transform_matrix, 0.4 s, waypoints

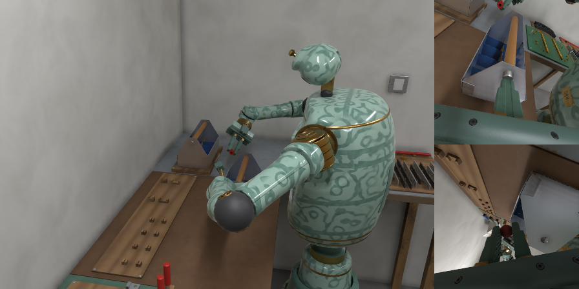R 442 -206 138, 7 85 -52, -76 -29 -58, 19. L 324 90 115, 6 -89 -44, -97 -16 20, 0. Base. Camera -59 1295 786, 33 -87 -37, -93 -36 1
right matrix: 0.647 -0.760 0.066 0.442 -0.433 -0.294 0.852 -0.206 -0.628 -0.580 -0.519 0.138; gripper: 0.019
left matrix: 0.255 -0.965 0.059 0.324 -0.416 -0.165 -0.894 0.090 0.873 0.203 -0.444 0.115; gripper: 0.000
base: 0.000 0.000 0.000

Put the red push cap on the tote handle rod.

right matrix: 0.510 -0.855 0.093 0.387 -0.425 -0.157 0.891 -0.240 -0.748 -0.494 -0.444 0.122; gripper: 0.000
left matrix: 0.255 -0.965 0.060 0.325 -0.416 -0.165 -0.894 0.090 0.873 0.203 -0.444 0.115
